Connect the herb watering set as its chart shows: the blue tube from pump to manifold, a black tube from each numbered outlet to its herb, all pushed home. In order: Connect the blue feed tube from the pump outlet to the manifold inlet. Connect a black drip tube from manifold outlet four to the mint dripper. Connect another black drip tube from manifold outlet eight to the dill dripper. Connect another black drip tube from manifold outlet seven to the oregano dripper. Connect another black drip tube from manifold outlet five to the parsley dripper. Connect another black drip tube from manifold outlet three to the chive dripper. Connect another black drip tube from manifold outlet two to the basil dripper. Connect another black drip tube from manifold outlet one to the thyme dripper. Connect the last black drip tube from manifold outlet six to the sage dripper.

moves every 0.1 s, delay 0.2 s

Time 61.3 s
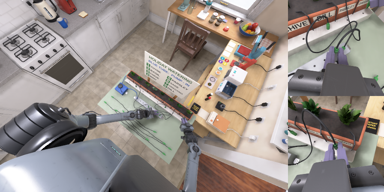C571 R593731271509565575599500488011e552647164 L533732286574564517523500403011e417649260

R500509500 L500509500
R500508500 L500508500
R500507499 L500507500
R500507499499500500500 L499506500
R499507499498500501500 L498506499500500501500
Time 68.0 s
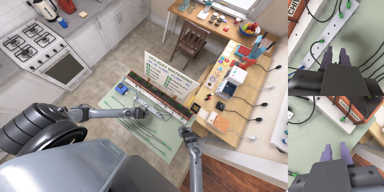C571 R584728248517595525593476526025e560642153 L503730287525595521480526405021e406643272

R489508478485493493500 L472507502506507515500
R489508478484493493500 L472507503506507516500
R489508479485493493500 L473507503506507516500
R489508478485493493500 L472507502505507516500
R488508477484493493500 L471507502505507516500
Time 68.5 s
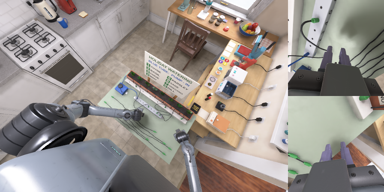C571 R578732236529596500585474546025e566641155 L488734288500595530459528413021e407641280

R488508478485493494500 L472508502506508516500
R488508478485493494500 L472507503506508515500
R489508477485493493500 L472507502506507515500
R488508478485493493500 L471507502506507516500
R489508478485493493500 L472508502506507516500
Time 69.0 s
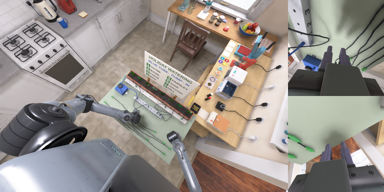C571 R571737224542588479574480564025e569641162 L472738289478588542440522423021e411639287

R488509478485493494500 L472508502505507516500
R488509477485493494500 L472507502505507516500
R488508477485493493500 L472507502506507515500
R489508479485494493500 L473507502506507515500
R490507481486494494500 L474506502505506514500
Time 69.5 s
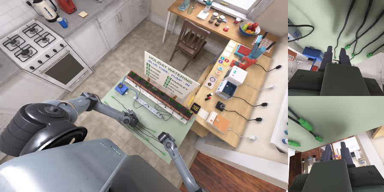C571 R566741212556575464564490576025e565644170 L457741291461575554426510433021e417640288

R492505485490495496500 L481505502504505510500
R495503490494497498500 L488503501502503507500
R498502495497499499500 L495501501
L499500500500500501500
hold
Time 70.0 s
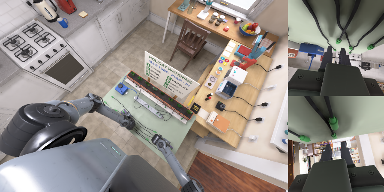C571 R562744204565561456556500583025e560646175 L447744292453562563420500440021e421642286

hold
hold
hold
R500504501 L501505499
R500508503500499500500 L501509499
R500511503 L502511499500500499500
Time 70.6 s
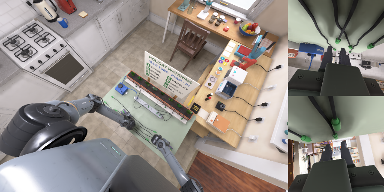C571 R561745204565562456556500583025e559646175 L447745291453562563420499440021e421642285

R499512503 L501512499
R499510502 L501510499
R499506501 L500507499
R499503500
hold
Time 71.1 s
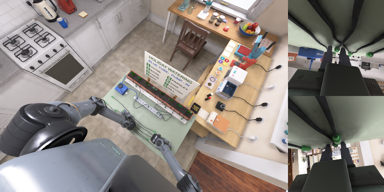C571 R561750205566561456555500583025e556647180 L448750291453562563420500440021e425644282

hold
R500501500500500500475 L501502499500500500479
hold
hold
hold
hold
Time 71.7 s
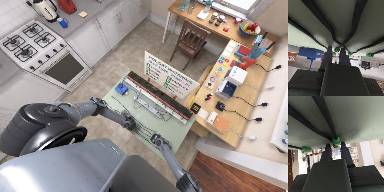C571 R561750206566561456556500583014e556647181 L448750291453561564420500440021e425644282

L499502499499500499500
hold
hold
R499496500502501501500 L501498498499499498500
R497490502504503502500 L502492497499497495500
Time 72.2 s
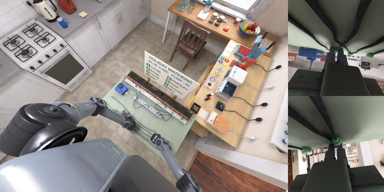C571 R561750206566561456556500583010e556647181 L448750291453561563420500440010e425644282

R495482505507505503500 L504484496499494491500
R493476510510506504500 L507480495498492488500
R496474514512507505500 L510480494498491487500
R500476518513508506500 L514482495498490486500
R504477523514508506500 L520485497498489486500
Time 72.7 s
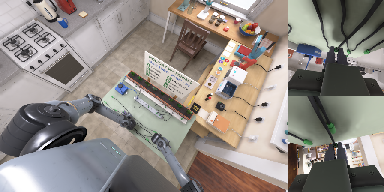C571 R558741209559570460562493578010e563645170 L451743289457570557427510432010e416640288

R505479526514508506500 L523489499497490486500
R506481527513508506500 L525491498497490485500
R506481526513507506500 L525492498497490485500
R506481526514507506500 L526492499498490485500
R507481526514508506500 L525492498498490485500
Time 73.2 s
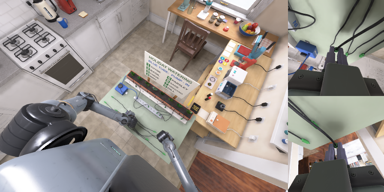C571 R560729222544585472575483564010e565642161 L462736287468583545447524419010e410639287

R506481526514508506500 L525492499497489485500
R505481526514508506500 L524492499497490485500
R506481526513508506500 L525492498498490485500
R506481526513508506500 L524492498498490485500
R506482526514508505500 L524492498497490485500
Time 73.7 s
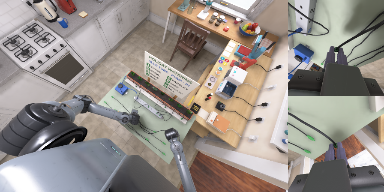C571 R564719236530595490586478547009e558644155 L476731287485592536472531409010e406639283

R506483525514507505500 L524493498497490485500
R507486526513507506500 L524493498497490485500
R506492527513508506500 L523493499498490485500
R505498528514508506500 L523492498498490485500
R507502528514508505500 L524492498497490485500
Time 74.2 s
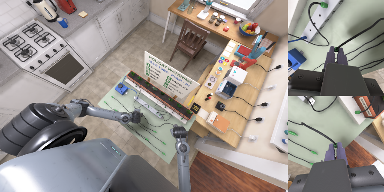C571 R567710251519598511594479528009e544647156 L489727286505595530500530405010e403641276

R506504528513508506500 L523493497497490485500
R505505529513508506500 L523494498498489485500
R505508528514508506500 L523495501498489485500
R506510526514508505500e480502518 L521497503497490485500
R504514523514507506500 L518501507497490485500
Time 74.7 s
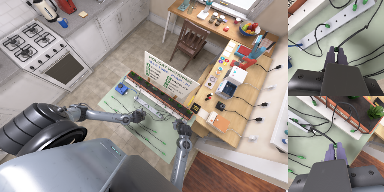C571 R570712267511594533599486508009e531650166 L502723285526592529527522406011e404643270

R503519521513507506500 L517504513497490485500
R504522519512507505500 L517507516497490485500
R504522519511507505500 L516509517498491486500
R503523517509505504500 L515513515499493489500
R503522515506503502500 L514515513499495492500
